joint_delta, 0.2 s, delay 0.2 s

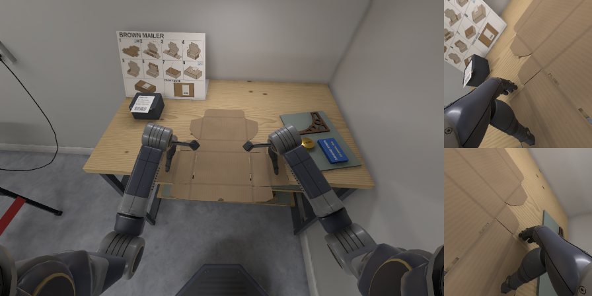R joints 34 32 -57 92 4 -87 23, 521 -203 870, -14 -20 -97, 99 -6 -13, 96, tips 15 -12 123, 21 107 124, 4 107 125, -13 107 122, -28 104 102. L joints 14 24 -26 90 -5 -84 7, 534 201 869, -12 20 -97, -99 0 12, 96, tips 15 12 123, 21 -106 124, 4 -107 125, -13 -107 122, -28 -104 102. Torso joints 618. Base. Head 0 52. Camera 106 0 1473, 62 0 -79, 0 -100 0

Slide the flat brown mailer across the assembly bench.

R485524514498517480500500t500500500i501499500m500500500 L495524504502507473498500t500500500i501501500m500500501 B500500500
